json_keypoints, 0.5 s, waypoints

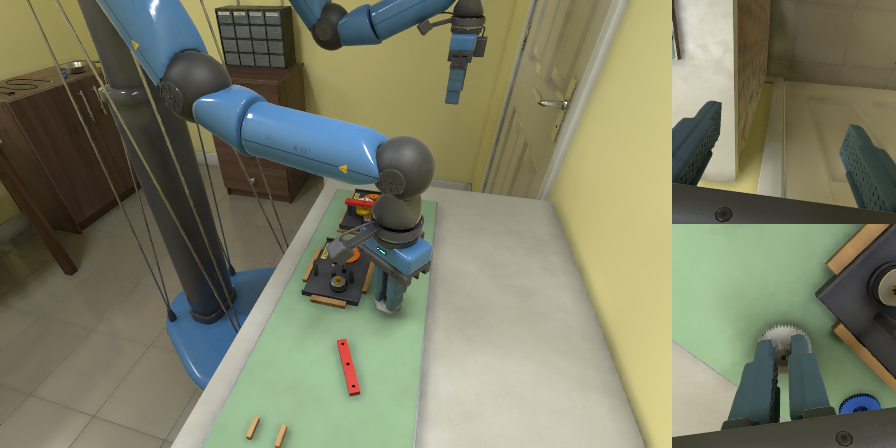R 579 -279 888, 0 0 -100, -87 50 0, 13. L 596 226 1061, 0 0 -100, 0 100 0, 94. Base. Camera 643 -655 1312, -30 74 -60, 93 36 -2
{"right": {"points": [579.1, -278.3, 1008.4, 593.8, -286.9, 888.4, 564.7, -270.3, 888.3]}, "left": {"points": [595.7, 225.8, 1180.6, 595.6, 282.8, 1060.6, 595.6, 168.8, 1060.6]}, "base": [0.0, 0.0, 0.000]}

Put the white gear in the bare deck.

{"right": {"points": [540.4, -261.4, 1058.4, 552.3, -268.0, 938.4, 528.7, -254.7, 938.3]}, "left": {"points": [595.5, 226.0, 1180.7, 595.4, 283.0, 1060.7, 595.4, 169.0, 1060.7]}, "base": [-0.7, -0.3, 0.000]}
